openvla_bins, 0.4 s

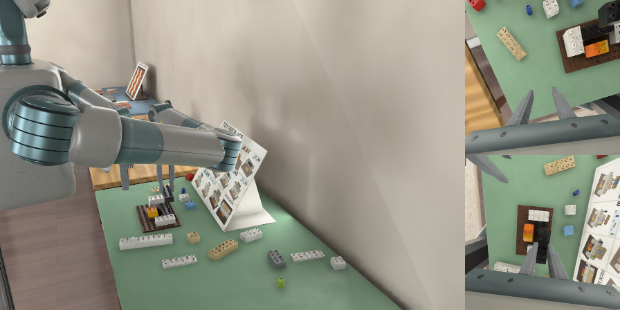R -227 115 1351, 0 94 33, 95 -10 29, 24. L -408 110 1500, 0 94 34, 22 33 -92, 47. Base. Camera 675, 0 -94 -34

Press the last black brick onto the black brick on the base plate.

126 138 135 127 126 127 1 128 128 128 128 128 128 94 128 128 128
